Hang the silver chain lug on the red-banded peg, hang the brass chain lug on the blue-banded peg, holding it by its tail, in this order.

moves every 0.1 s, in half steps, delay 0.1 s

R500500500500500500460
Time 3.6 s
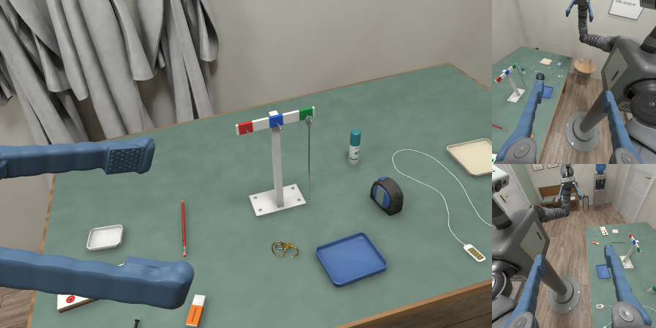C540 R592540347417546468463498593124e671588354 L481554303585543531534500406124e424606259

R489504511500504500460
R472512532499512499460
R449522556497522494460
R429530576496532493460
R415538591497538492460e471504516
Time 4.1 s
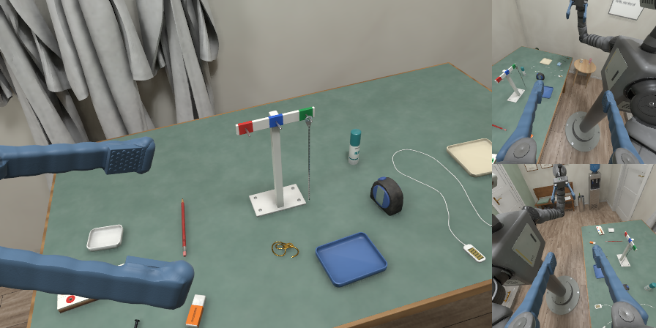C540 R586542353416548475471500596063e669588354 L481554303585543531534500406124e424606259

R408544598496542490460e464508520
R404552596494544492483
R403558592494546492500
R402566586496548490500
R404570582496548490500
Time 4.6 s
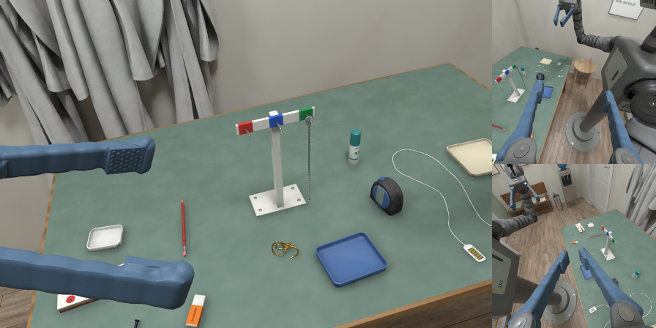C540 R570551370415552494496505600022e663590357 L481554303585543531534500406124e424606259

R405576575496548490500e452524515
R411580567496550490500e451526514
R416582558496550490500
R422584552496550490500
R431584545496550490500
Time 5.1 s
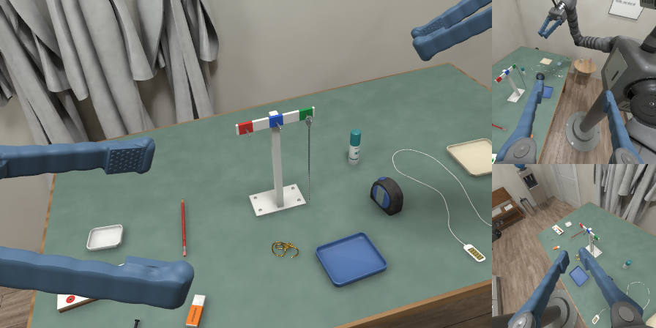C540 R552566383421558519528507596022e655593360 L481554303585543531534500406124e424606259

R438586538496550490500
R447584529496550490500
R452584523496550490500e472486512
R458582520496550490500e478466517
R461580523496550490500e478448520
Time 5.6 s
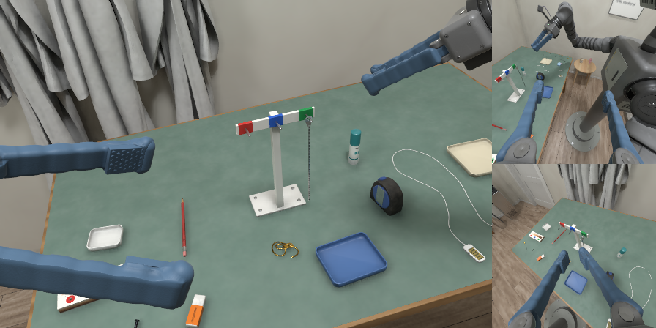C540 R540584391437565542561507579022e646593363 L481554303585543531534500406124e424606259

R464578526496550490500e466440523
R464576529494548489500e457432525
R464576529494548489500e450414526
R464574529494548489500e440400525
R466572526496548490500e427396521
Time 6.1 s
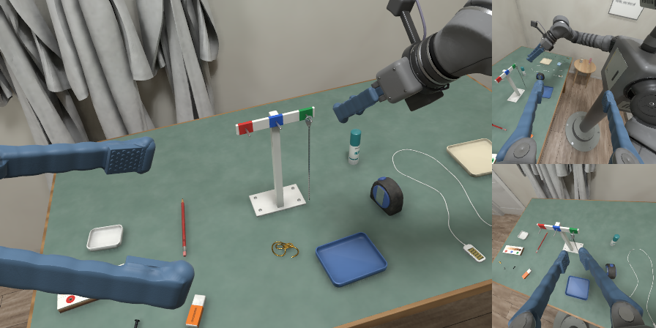C540 R533598395456571556582505558022e640583367 L481554303585543531534500406124e424606259

R469570526496550490500e415406516
R473564522496546490500e411424509
R476554519494540492500e415442504
R483538512497528494500e435462501
R492522506499518496500
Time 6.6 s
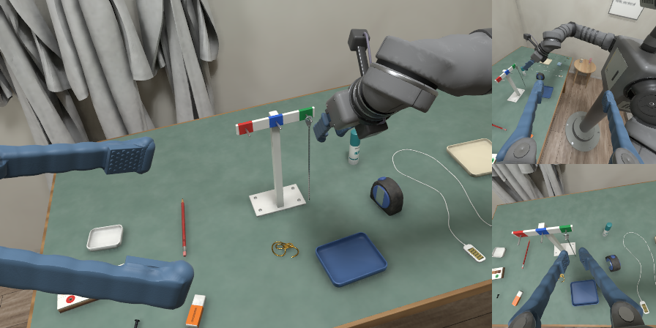C540 R527610400479575563595501530022e625567370 L481554303585543531534500406124e424606259

hold
hold
hold
hold
R487502510e493492499
R478502520497498500500e484482499
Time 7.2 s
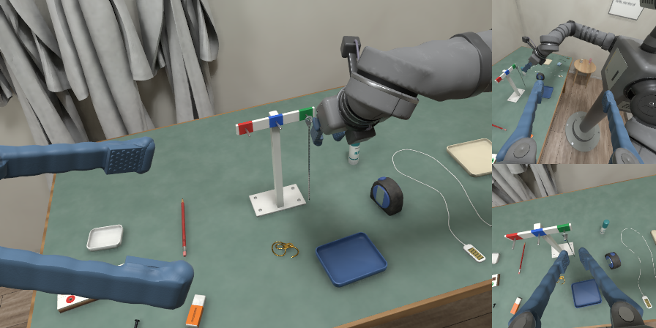C540 R526612400484575564597500525022e619564370 L481554303585543531534500406124e424606259

R469502534e477474498
R468500544e476472496
R474500547e479472496
R480500544e483472495
R488500536e490474496
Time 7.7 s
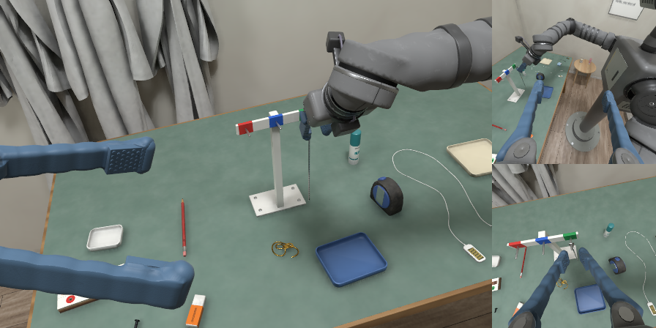C540 R521612406484576563597500525022e615559369 L481554303585543531534500406124e424606259

R492498526e494478497
R496500516e497486497
hold
hold
R500500500500500500489
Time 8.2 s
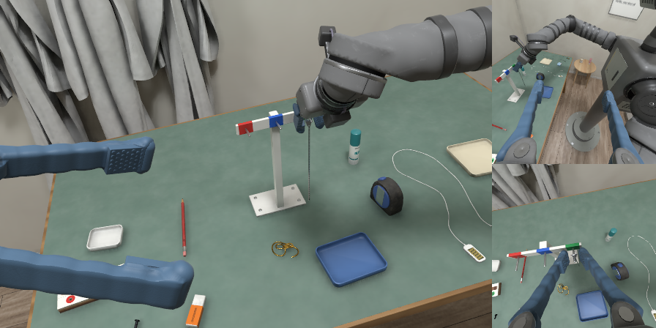C540 R519612411483576563597500525022e614555369 L481554303585543531534500406124e424606259

hold
hold
R500500500
hold
hold
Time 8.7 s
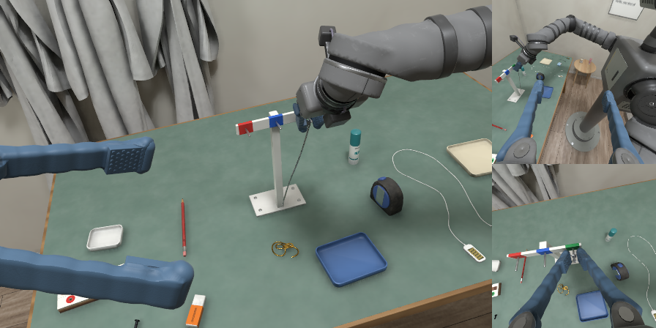C540 R520612411483576563597500525013e614555369 L481554303585543531534500406124e424606259

hold
hold
hold
hold
hold
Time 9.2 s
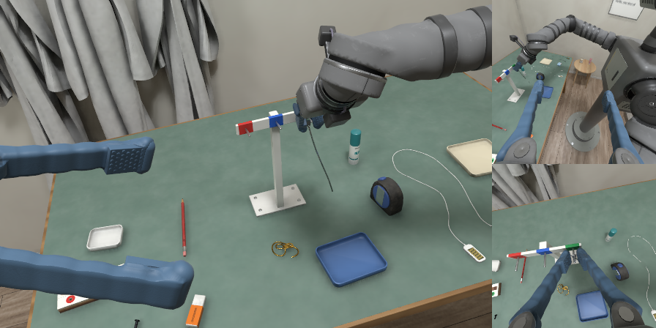C540 R520612411483576563597500525013e614555369 L481554303585543531534500406124e424606259

R501498496
R504496490e503484497
R507496476e504470496
R508496463e506468494
R501494453e497472494
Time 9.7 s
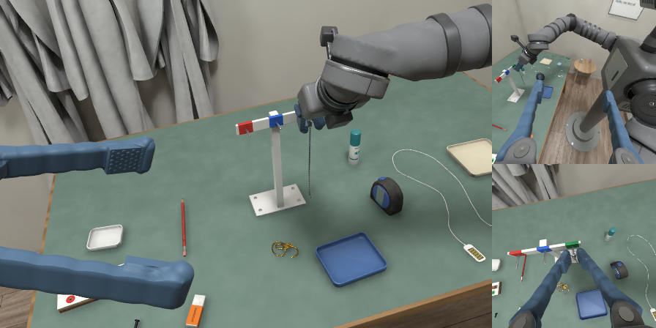C540 R520612409483576563597500526013e614554369 L481554303585543531534500406124e424606259

R486496448
R454496450
R423498456e419482483
R399500463e396478475
R389500468e388484469
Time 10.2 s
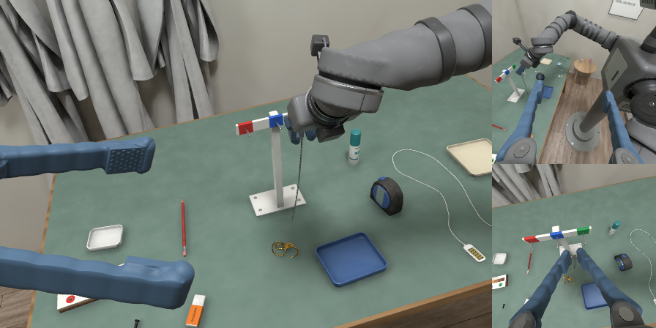C540 R513611400483576563597500526013e608549367 L481554303585543531534500406124e424606259

R389500474
R399500480
R424502496
R451502508
R473500513
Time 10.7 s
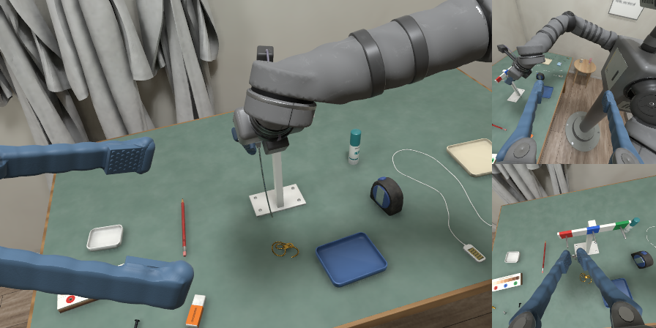C540 R494612397484576563597500525013e588548361 L481554303585543531534500406124e424606259

hold
R496500504
hold
hold
hold
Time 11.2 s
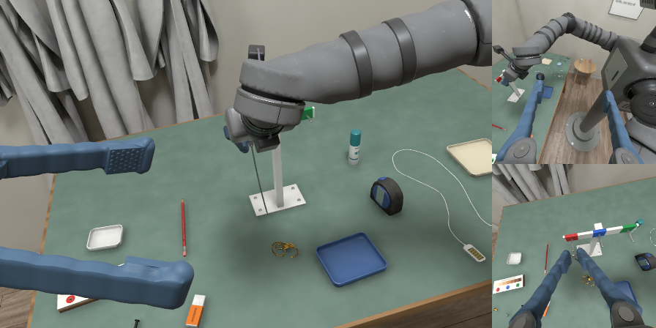C540 R492612398483576563597500525013e585549360 L481554303585543531534500406124e424606259

hold
hold
hold
hold
hold
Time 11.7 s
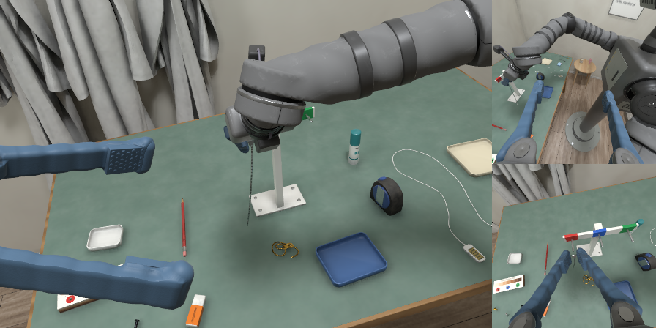C540 R492612398483576563597500525013e585550360 L481554303585543531534500406124e424606259

hold
R500500503
R499500507
R497502514
R496502518
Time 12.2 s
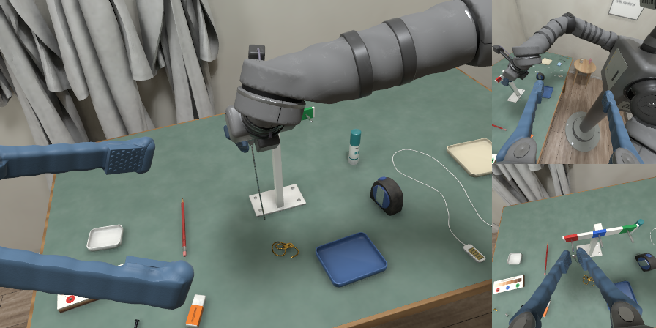C540 R492612399483576563597500525013e585550360 L481554303585543531534500406124e424606259

R493502521
R495502523
R495502520
R496502516
R497502511
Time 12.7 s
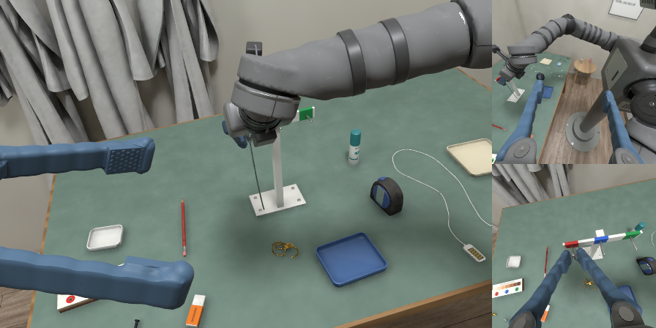C540 R491612403484576563597500525013e584551360 L481554303585543531534500406124e424606259

hold
hold
hold
hold
hold
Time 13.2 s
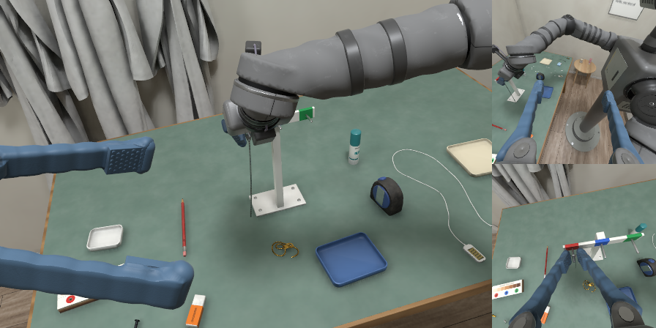C540 R491612404483576563597500525013e584552360 L481554303585543531534500406124e424606259

hold
hold
hold
R500500500500500500506
hold
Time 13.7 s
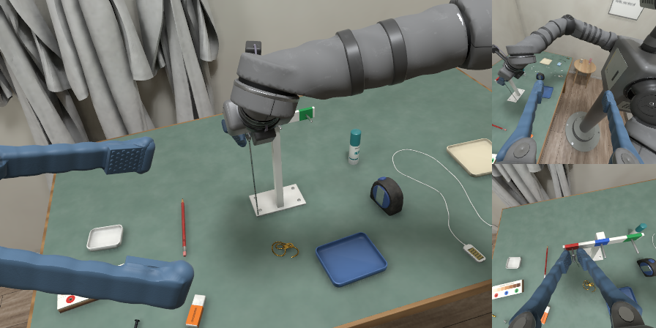C540 R491612404483576563597500525013e584552360 L481554303585543531534500406124e424606259

hold
hold
hold
hold
hold
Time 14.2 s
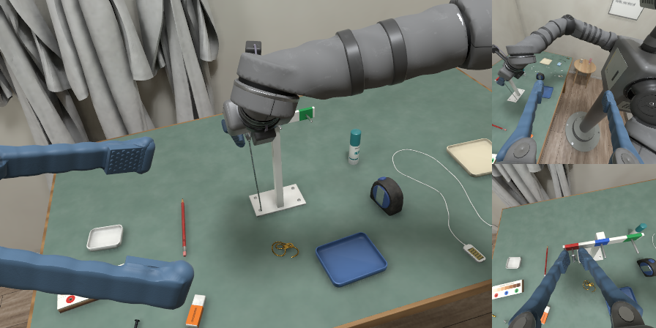C540 R491612404483576563597500525019e584552360 L481554303585543531534500406124e424606259

hold
hold
hold
hold
hold
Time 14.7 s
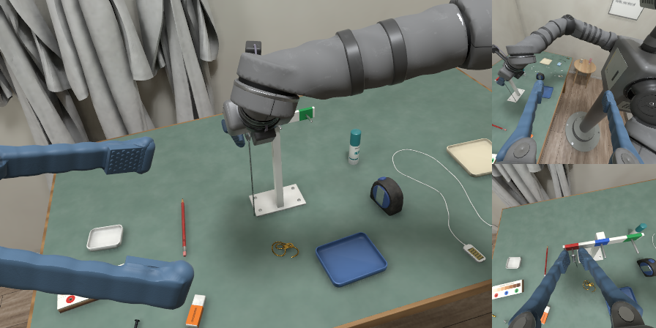C540 R491612404483576563597500525019e584552360 L481554303585543531534500406124e424606259

hold
hold
hold
hold
hold
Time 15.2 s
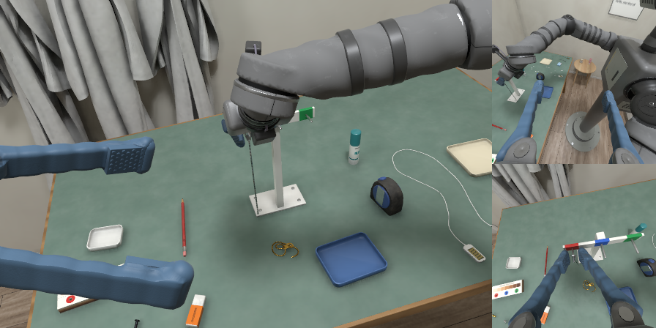C540 R491612404483576563597500525019e584552360 L481554303585543531534500406124e424606259

hold
hold
hold
hold
hold
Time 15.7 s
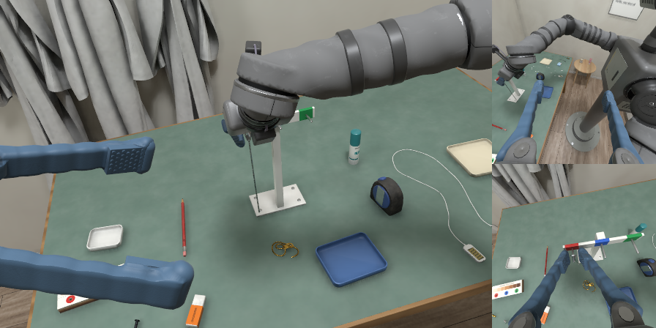C540 R491612404483576563597500525019e584552360 L481554303585543531534500406124e424606259

hold
hold
hold
hold
R501500490 L497502503491498497460
R505500477 L494504506482494496460
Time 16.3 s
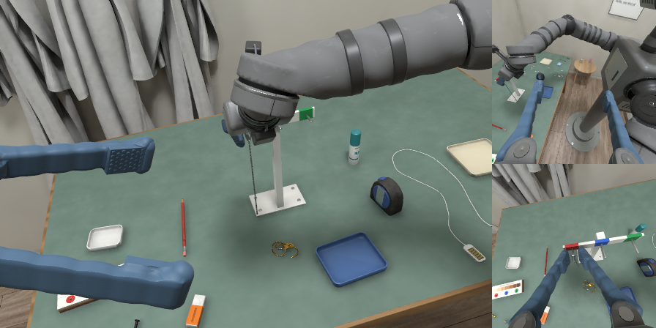C540 R491612404483576563597500525019e584552360 L481554303585543531534500406124e424606259

R511502457500498500500 L492508511470490493460
R516506443500494500500 L489510517460488492500
R517518442499482499500 L489514523456486491460
R518532450499470499500 L488516527453484491460
R515544462497458497500 L491518530453484491460e494488500
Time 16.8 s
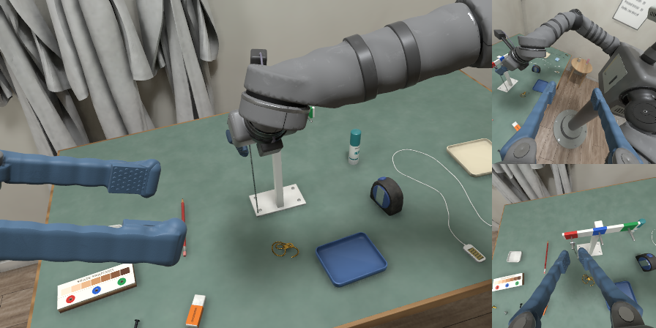C540 R493614395480576562595500530019e589550362 L480555306585545527540477411070e422604258

R515550467497452497500 L492520534452482492467e496488504
R514554471497450497500 L494522538453482494500e497488509
R514556474497448497500 L495524540453482494500
R514556477497448497500 L496526541453482494500
R514556477497448497500 L498528542452482495500
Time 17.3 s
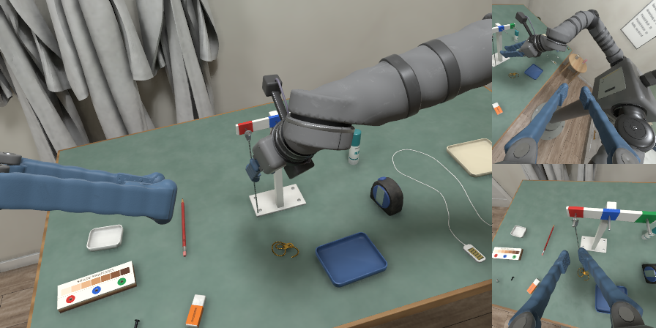C540 R496622390465577554583499556019e599556366 L478559312585548522546452426026e422602259

R515556479497448497500 L499530544452482495500
R515556481499446499500 L501532545453482497500
R515556484499446499500 L501532548453480497500
R517554486499446499500 L504534548453480497500
R517556488497448497500 L505534549455480498500e506498534
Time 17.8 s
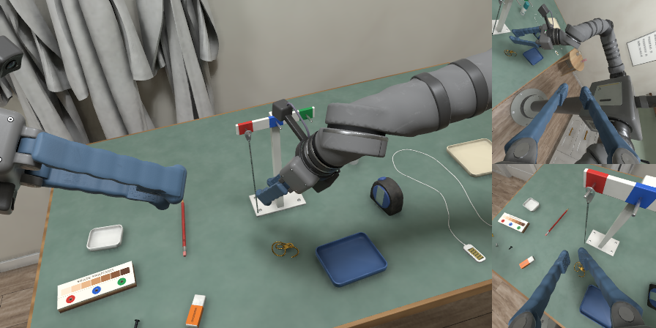C540 R499634385449578536555498583019e614567370 L478565322585551515552428454026e421599262

R518556493497448497500 L508536549455480498500
R518556495497448497500 L509532545459482499500
R517554497499446499500 L508528538466484501500
R518554501499446499500 L505520524477488500500
R518554501499446499500
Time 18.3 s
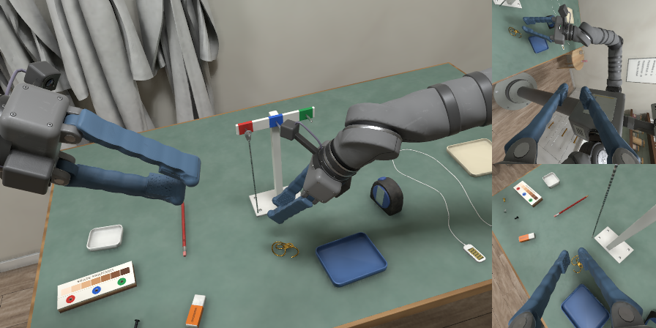C540 R502644384443580517527498596019e620572370 L479571330584554511555419480026e423599268

R521554504497448497500 L500504506
R521554507499448499500
R521554510497448497500
R521554510499448499500
R520548508499452499500 L500500500
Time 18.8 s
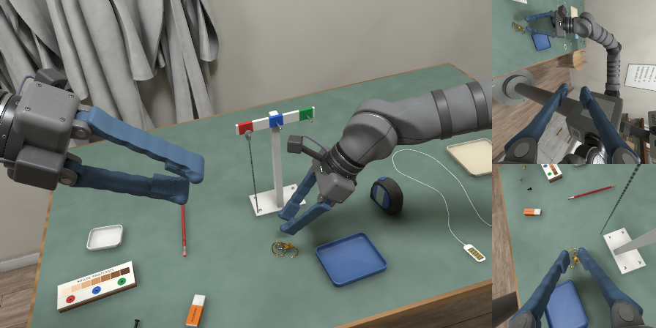C540 R506656385442581494488500599019e621581369 L480573331583554511555418486026e423599268

R518540507499458499500
R513526504500472500500
R506516500500484500500
hold
R500502500
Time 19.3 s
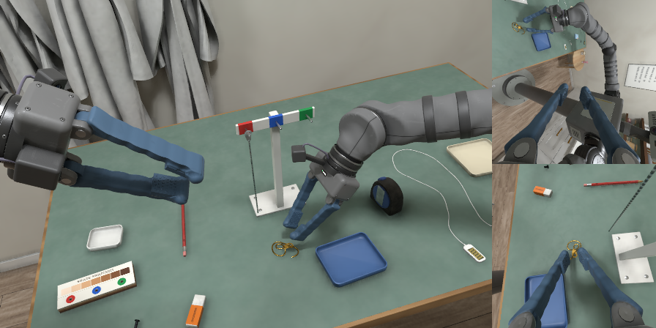C540 R509662386446582481467500595019e619586368 L480573331583554511555418486026e423599268

hold
hold
R493506499500502500500
R484514496
R473526491501504499500
R467532488501506499500
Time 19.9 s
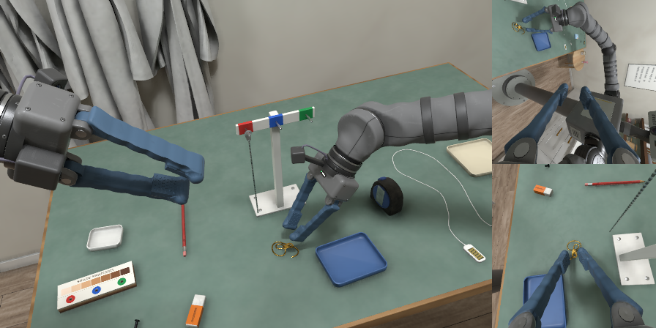C540 R508664386446582481467500594019e617587368 L480573331583554511555418486026e423599268

R470534488
R477530492
R484526496
R491520497
hold
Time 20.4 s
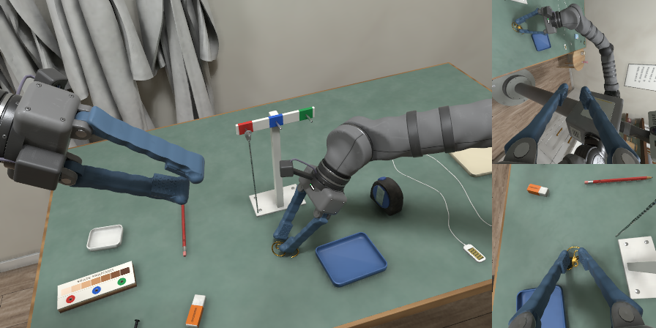C540 R503669384446582482469500595019e612590367 L480573331583554511555418486026e423599268

hold
hold
R499504499500500500491
R499504499500500500491
R499504499500500500491
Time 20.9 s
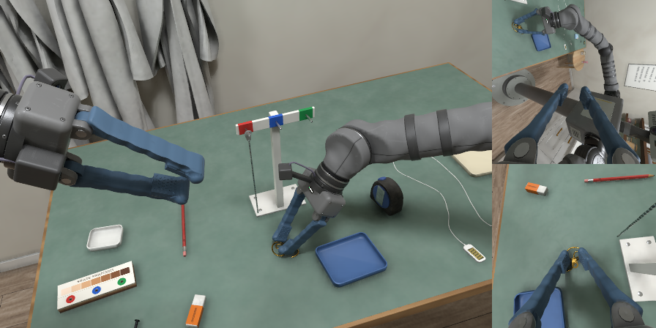C540 R503670384446582483470500595019e612590367 L480573331583554511555418486026e423599268

hold
hold
R499502499500500500490
hold
hold
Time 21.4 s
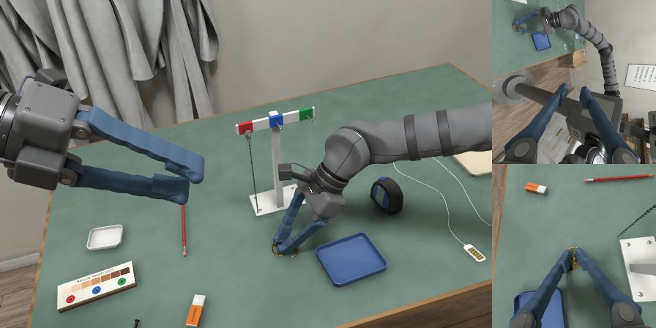C540 R502670384446582483470500595009e612590367 L480573331583554511555418486026e423599268

hold
hold
hold
hold
hold
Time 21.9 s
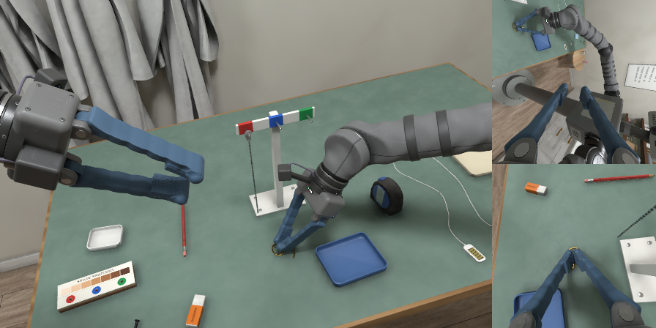C540 R502670384446582483470500595001e612590367 L480573331583554511555418486026e423599268

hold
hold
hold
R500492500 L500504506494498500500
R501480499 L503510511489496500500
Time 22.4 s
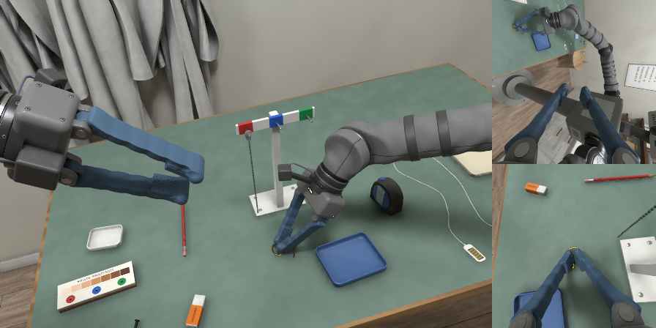C540 R502670384446582483470500595001e612590367 L480573332583554511555418487026e423599269

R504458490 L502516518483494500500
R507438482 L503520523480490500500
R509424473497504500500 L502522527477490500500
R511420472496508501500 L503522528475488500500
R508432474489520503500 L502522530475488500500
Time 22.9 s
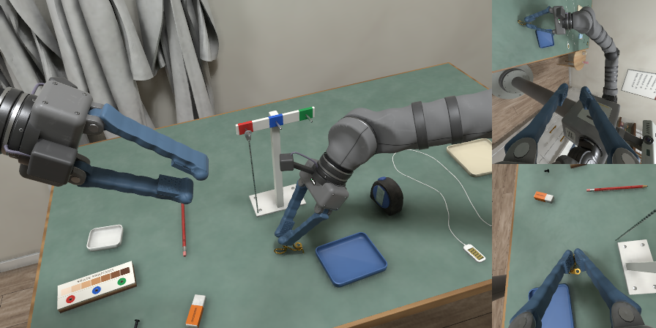C540 R503661381445582483471500596001e615585368 L480576335583555508556417499026e423599271

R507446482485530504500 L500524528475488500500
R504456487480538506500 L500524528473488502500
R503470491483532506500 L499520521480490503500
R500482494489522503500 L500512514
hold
